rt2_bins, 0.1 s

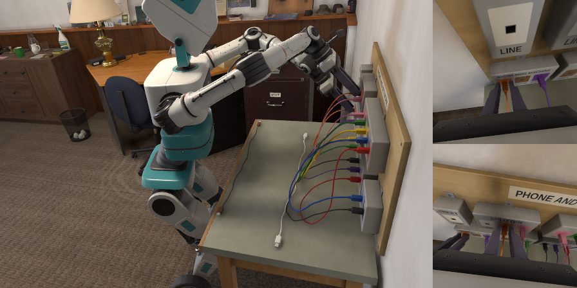R 683 -48 282, 65 -15 -75, -22 -98 0, 22. L 720 121 131, 65 -15 -75, -22 -98 0, 25. Base. Camera 336 -1166 769, -14 84 -52, 99 9 -11

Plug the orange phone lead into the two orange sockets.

0 128 128 128 128 128 128 206 128 128 128 128 128 128 206 128 128 128
